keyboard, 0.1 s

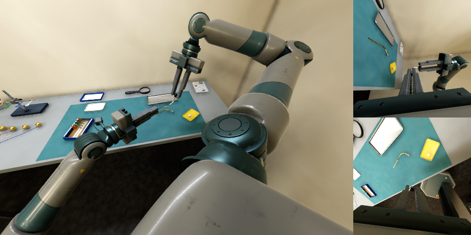R -1 318 468, -30 93 -20, 83 15 -54, 21. L -95 352 394, 65 9 75, 4 -100 8, 4. Camera 529, 0 71 70, 100 0 0

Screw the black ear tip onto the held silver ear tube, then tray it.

R> i3 q11 j2 L> x4
